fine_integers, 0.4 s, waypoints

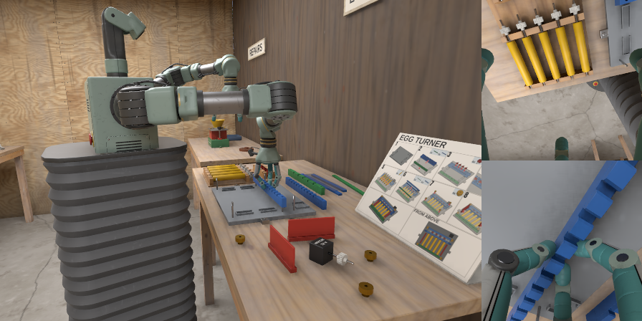R 506 -111 57, -1 1 -100, 97 -25 -1, 21, tips 0 -15 148, 16 11 147, -16 11 147. L 528 221 293, 0 0 -100, 0 -100 0, 142, tips 0 82 147, 71 -41 147, -71 -41 147. Base. Camera -103 -1022 387, 47 86 -21, 88 -48 -2
50640,-11138,5652,-24736,-19160,40,2051,0,-1509,14775,1637,1140,14724,-1627,1117,14697,52782,22074,29263,31411,3,-31,14210,0,8201,14656,7111,-4103,14652,-7110,-4104,14652,0,0,0

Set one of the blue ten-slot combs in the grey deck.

50680,-11195,4692,-24742,-19156,47,579,0,283,13878,790,-125,14145,-852,-119,14134,52773,22058,29270,31414,3,-15,14210,0,8202,14656,7111,-4103,14652,-7110,-4104,14652,1,5,-2
